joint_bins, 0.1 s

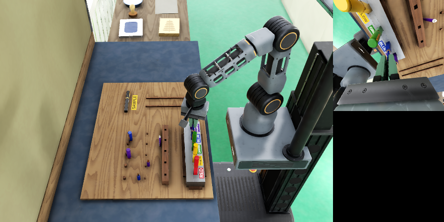R joints -22 -3 122 -1 61 -50, 364 123 158, -1 -1 -100, 95 -30 0, 6. Torso joints 500. Base. Camera 466 934 1088, 0 -68 -73, -100 0 -1

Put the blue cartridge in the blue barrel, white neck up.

128 131 131 128 121 128 15 128 128 128 128
